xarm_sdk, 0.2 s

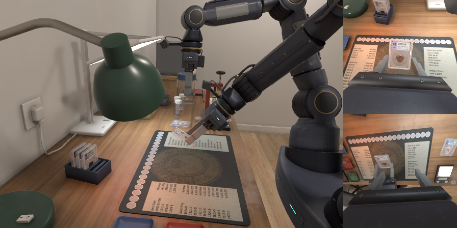R 468 -195 222, 1 11 -99, 2 -99 -11, 85. L 449 -103 97, 69 8 -72, 0 -99 -10, 63. Camera 430 592 415, 11 -94 -33, -99 -13 3
right.set_servo_cartesian([467.6, -195.2, 221.7, -173.8, -0.8, 0.9])
right.set_gripper_position(657)
left.set_servo_cartesian([449.0, -103.3, 97.4, -171.7, -43.5, -5.6])
left.set_gripper_position(485)

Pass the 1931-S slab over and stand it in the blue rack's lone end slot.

right.set_servo_cartesian([494.0, -145.6, 214.8, -171.0, -1.9, 1.3])
right.set_gripper_position(649)
left.set_servo_cartesian([457.5, -105.2, 120.5, -163.3, -56.0, -12.0])
left.set_gripper_position(435)
